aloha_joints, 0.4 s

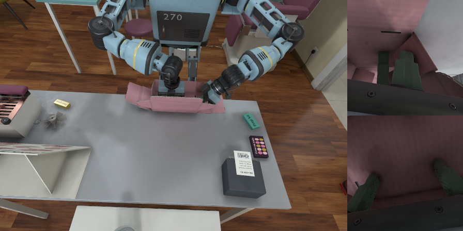R joints 104 17 -97 89 79 -80 74, 493 -42 35, 0 0 -100, 1 100 0, 87. L joints 99 40 -94 98 93 -39 -45, 526 68 61, 15 -65 -75, 98 0 20, 0. Torso joints 417. Base. Camera 1061 -42 693, -60 2 -80, -3 100 4
[1.727, 0.706, -1.637, 1.715, 1.629, -0.679, -0.779, 0.00, 1.817, 0.303, -1.687, 1.558, 1.377, -1.395, 1.289, 0.79, 0.417, 0.000, 0.000, 0.000]

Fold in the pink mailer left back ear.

[1.725, 0.675, -1.664, 1.701, 1.567, -0.627, -0.749, 0.00, 1.800, 0.298, -1.698, 1.541, 1.365, -1.378, 1.281, 0.80, 0.417, 0.000, 0.000, 0.000]
